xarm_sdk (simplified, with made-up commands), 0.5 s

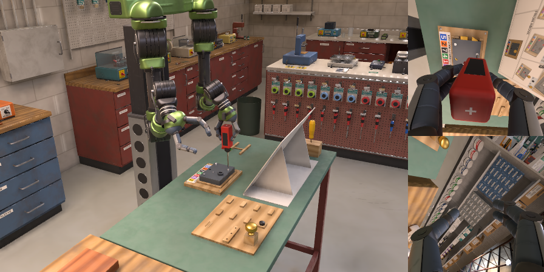R 453 -473 1263, 91 -6 -42, 35 66 67, 60, tips 0 -39 145, 12 38 146, -12 38 146. L 333 -21 1085, 0 0 -100, 100 -1 0, 36, tips 0 25 144, 12 -28 146, -12 -28 146. Base. Camera 1054 -1485 1760, -46 80 -38, 87 49 -3
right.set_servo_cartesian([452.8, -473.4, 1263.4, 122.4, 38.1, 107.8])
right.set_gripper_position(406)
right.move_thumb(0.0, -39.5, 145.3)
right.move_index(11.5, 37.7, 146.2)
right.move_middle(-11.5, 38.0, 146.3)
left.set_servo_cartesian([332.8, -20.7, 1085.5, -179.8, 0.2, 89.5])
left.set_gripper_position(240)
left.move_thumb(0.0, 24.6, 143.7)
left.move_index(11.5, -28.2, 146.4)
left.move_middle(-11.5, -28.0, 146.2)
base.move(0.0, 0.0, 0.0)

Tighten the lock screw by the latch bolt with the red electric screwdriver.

right.set_servo_cartesian([452.5, -473.4, 1263.1, 122.4, 38.1, 107.8])
right.set_gripper_position(408)
right.move_thumb(0.0, -40.0, 145.3)
right.move_index(11.5, 37.9, 146.1)
right.move_middle(-11.5, 38.8, 146.8)
left.set_servo_cartesian([332.5, -19.8, 1081.9, -179.8, 0.2, 89.5])
left.set_gripper_position(139)
left.move_thumb(0.0, -2.4, 132.7)
left.move_index(11.5, -4.2, 138.4)
left.move_middle(-11.5, -4.0, 138.2)
base.move(0.0, -0.1, 0.0)
